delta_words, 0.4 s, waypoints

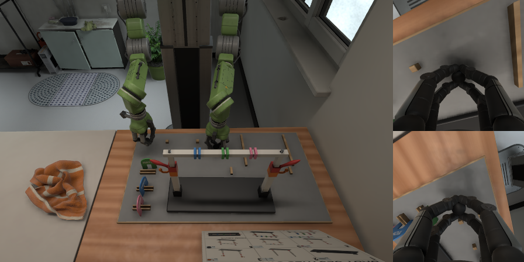R -227 707 569, 0 100 0, 38 0 92, 0, tips 19 -5 145, 18 5 146, -18 6 145, -18 -5 146. L 73 747 560, 0 100 0, 92 0 -39, 0, tips 18 8 147, 18 -7 147, -18 -6 147, -18 7 147. Base. Camera 786, -1 75 66, 100 2 0

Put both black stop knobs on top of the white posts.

R right 0 open 1t500519489i500471482m500473483r500529482 L up 11 near 1t500478488i500531481m500532480r500468481 B500500500
